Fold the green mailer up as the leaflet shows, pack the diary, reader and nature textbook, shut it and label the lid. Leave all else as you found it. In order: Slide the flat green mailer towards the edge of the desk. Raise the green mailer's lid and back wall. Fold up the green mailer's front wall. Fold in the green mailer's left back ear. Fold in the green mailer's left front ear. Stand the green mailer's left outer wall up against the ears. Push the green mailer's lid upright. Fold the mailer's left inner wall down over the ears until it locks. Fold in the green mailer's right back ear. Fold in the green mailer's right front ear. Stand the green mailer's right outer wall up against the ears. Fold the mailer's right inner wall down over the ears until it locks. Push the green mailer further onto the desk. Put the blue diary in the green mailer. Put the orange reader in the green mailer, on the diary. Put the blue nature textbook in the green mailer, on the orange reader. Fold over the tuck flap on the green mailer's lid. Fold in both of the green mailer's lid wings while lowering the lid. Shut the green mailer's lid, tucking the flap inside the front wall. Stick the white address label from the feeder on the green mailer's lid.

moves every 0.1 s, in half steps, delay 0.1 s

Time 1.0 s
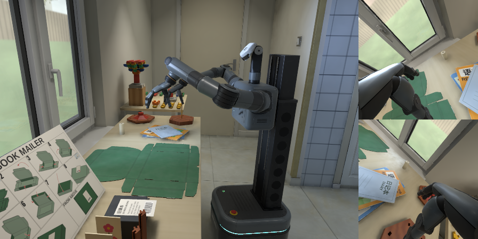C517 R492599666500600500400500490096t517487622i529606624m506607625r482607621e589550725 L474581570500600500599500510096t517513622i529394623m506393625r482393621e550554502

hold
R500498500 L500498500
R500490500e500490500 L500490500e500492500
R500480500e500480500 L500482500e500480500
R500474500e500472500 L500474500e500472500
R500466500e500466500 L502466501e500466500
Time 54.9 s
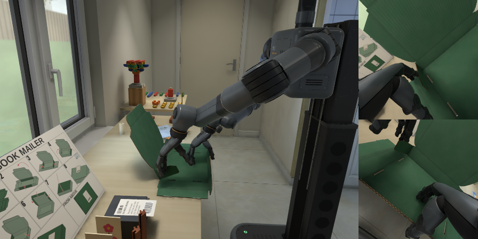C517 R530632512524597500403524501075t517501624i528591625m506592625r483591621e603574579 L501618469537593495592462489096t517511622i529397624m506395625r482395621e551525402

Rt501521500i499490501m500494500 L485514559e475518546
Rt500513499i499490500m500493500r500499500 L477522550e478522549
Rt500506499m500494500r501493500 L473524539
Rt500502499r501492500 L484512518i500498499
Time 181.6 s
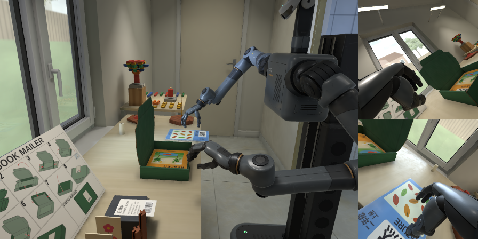C517 R522623615503599488401502489066t517505624i527586625m506589625r484590621e611517626 L518597438438564544552577463020t517471623i525435625m506435624r486435621e644576399

R520482520476472502500t500510500i499488500m500488500r501488500
R518482516475474506500t500509500i499489500m500488500r501488500
R519484514476474509500t500509500i499494500m500493500r501489500
R519488512474476511500t500508500i500496500m500495500r501494500
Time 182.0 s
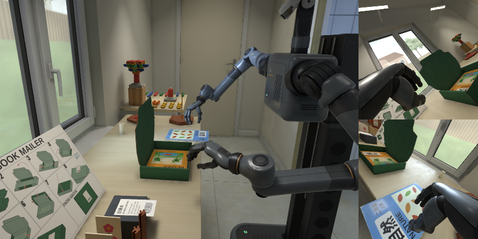C517 R526618620507596472406497467039t517518624i526572625m506574625r485575621e611518626 L517597438438564544552577463020t517471623i525435625m506435624r486435621e644576399

R519490512474480511500t500504500m500496500r500496500
R520490510474484515500t500500499i500498499m500499499
R522492507472488521500t500501500m500498500
R525494504472490524500
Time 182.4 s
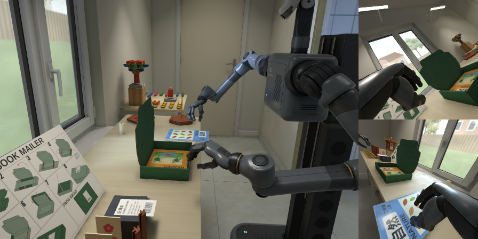C517 R530615622503589455413481455028t517524624i525568625m506569625r486568621e610524627 L517597438438564544552577463020t517471623i525435625m506435624r486435621e644576399

R523496502475492523500t500502500i500501500
R522498501476498525500
R522502497478506526500
R522504494479510527500
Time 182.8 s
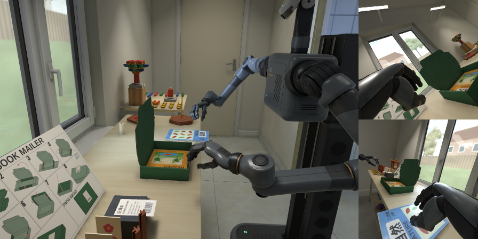C517 R535614622488576437422453458026t517526624i525568624m506568625r486568621e611532627 L517597438438564544552577463020t517471623i525435625m506435624r486435621e644576399

R522502494481510528500
R522504491482514527500
R521506488485518526500
R521508486489522524500
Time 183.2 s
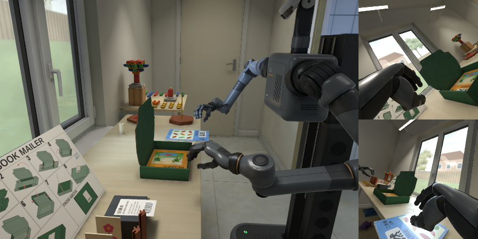C517 R539614620469564430430435471026t517526624i525568624m506568625r486568621e614535627 L517597438438564544552577463020t517471623i525435625m506435624r486435621e644576399

R519508484493524522500
R519508484495526524500
R519510484493528522500
R519512482494528521500e511512498
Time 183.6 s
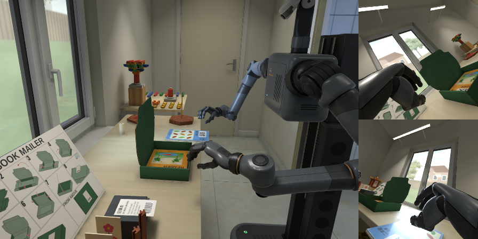C517 R543615617445551434440421488026t517526624i525568624m506568625r486568621e618537627 L517597438438564544552577463020t517471623i525435625m506435624r486435621e644576399

R518512479498530519500
R516510479504532515500
R517512478505534514500
R515512476505534514500
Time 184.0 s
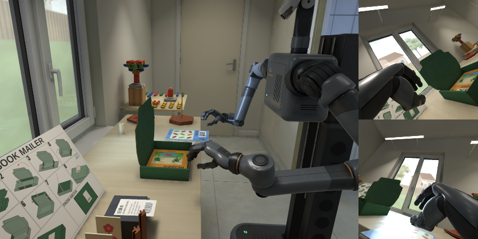C517 R546617614425541449451413502026t517526624i525568624m506568625r486568621e622539626 L517597438438564544552577463020t517471623i525435625m506435624r486435621e644576399

R515514476506534512500
R514514475507534510500
R513514472507534510500
R512514471508534509500
